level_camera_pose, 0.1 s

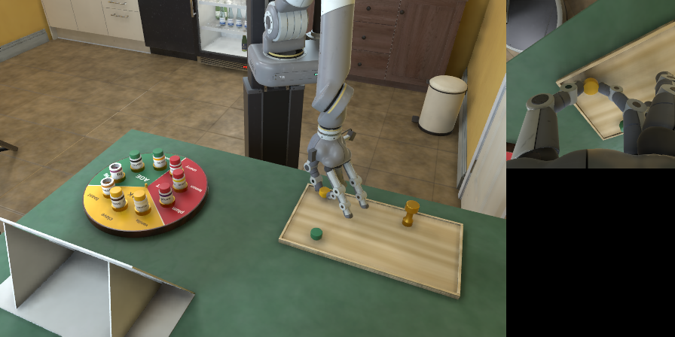R 195 733 870, 3 100 -4, 59 -5 -80, 21, tips 0 -23 174, 30 115 165, 0 21 177, -30 115 165. Base. Camera 769, 0 60 80, 100 1 0
R549683467503600496559495420021t500500500i500500500m500500500r500500500 B500500500

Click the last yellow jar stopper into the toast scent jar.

R548677467503600496559495420006t500538479i500492505m500445463r500492505
